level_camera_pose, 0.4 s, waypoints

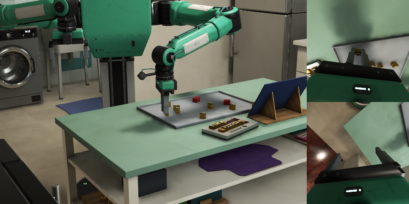R -320 351 1695, 0 100 0, 99 0 12, 110. L 33 539 1687, 0 100 0, -20 0 98, 20. Base. Camera 1450, -1 29 96, 100 2 0
R420588674500600500599500512110 L508635672500600500480500598020 B500500500

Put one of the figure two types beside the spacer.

L522628667502600503542496591000
